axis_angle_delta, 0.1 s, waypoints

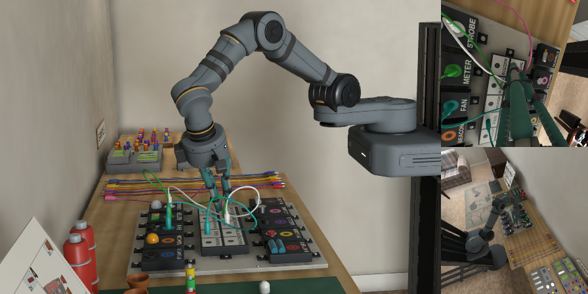R 520 151 59, -21 -37 -91, -47 -78 42, 23. Camera 596 1640 515, -5 -98 -21, -100 6 -3

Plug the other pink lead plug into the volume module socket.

position: 1.1 1.5 4.5; rotation: -0.93 0.37 0.06 0.3
